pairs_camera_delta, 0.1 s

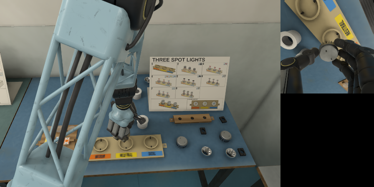R -71 167 911, -3 69 72, -59 57 -57, 48, tips 0 -33 176, 30 25 177, 0 38 179, -30 25 177. Base. Camera 873, 2 -69 -72

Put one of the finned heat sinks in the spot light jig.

position x=+5 y=+27 z=+1 rotation rx=-0.6 ry=-4.6 rz=-4.3 grip=-15 thumb thumb_x=+0 thumb_y=+9 thumb_z=-2 index index_x=+0 index_y=+1 index_z=+0 middle middle_x=+0 middle_y=-15 middle_z=-3 ring ring_x=+0 ring_y=+0 ring_z=+0 | base forward=+0 left=+0 turn_left=+0.0
